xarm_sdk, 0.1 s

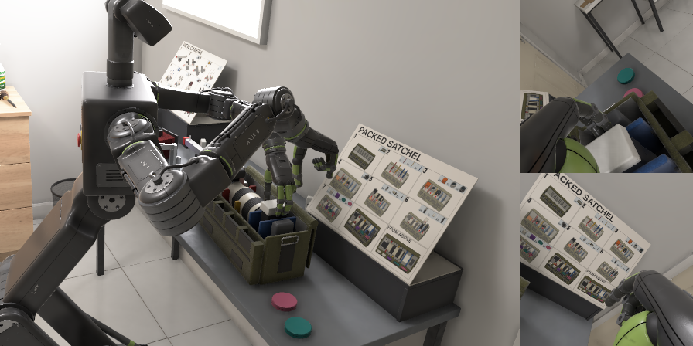R 421 -350 364, 17 3 -98, 97 17 17, 41, tips 15 8 124, 15 85 126, 6 44 74, -10 41 66, -22 39 59. L 424 -127 183, -1 0 -100, -19 98 0, 58, tips 15 -11 124, 24 -83 126, 6 -84 125, -10 -41 59, -22 -40 54. Base. Camera -72 -1357 814, 31 87 -38, 95 -29 12
right.set_servo_cartesian([421.0, -350.2, 363.7, 170.0, 0.0, 99.8])
right.set_gripper_position(367)
right.move_thumb(14.9, 8.0, 124.5)
right.move_index(15.1, 85.2, 125.6)
right.move_middle(6.3, 43.6, 74.2)
right.move_ring(-10.3, 40.6, 65.5)
right.move_little(-21.6, 39.3, 59.1)
left.set_servo_cartesian([423.8, -127.5, 183.3, 179.8, -0.8, -168.9])
left.set_gripper_position(513)
left.move_thumb(14.9, -10.7, 124.3)
left.move_index(23.5, -83.4, 125.6)
left.move_middle(6.3, -84.0, 125.4)
left.move_ring(-10.3, -41.5, 59.0)
left.move_little(-22.1, -40.1, 53.9)
base.move(0.0, 0.0, 0.0)

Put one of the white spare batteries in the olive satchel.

right.set_servo_cartesian([421.0, -350.1, 363.7, 170.0, 0.1, 99.8])
right.set_gripper_position(369)
right.move_thumb(14.8, 8.1, 124.5)
right.move_index(15.2, 85.5, 125.6)
right.move_middle(6.3, 43.7, 74.3)
right.move_ring(-10.3, 40.6, 65.4)
right.move_little(-21.3, 39.3, 59.1)
left.set_servo_cartesian([424.1, -127.4, 185.2, 179.9, -0.8, -168.9])
left.set_gripper_position(482)
left.move_thumb(15.0, -12.1, 124.3)
left.move_index(23.5, -81.6, 125.6)
left.move_middle(6.3, -81.8, 125.4)
left.move_ring(-10.4, -40.8, 61.3)
left.move_little(-21.3, -40.0, 55.2)
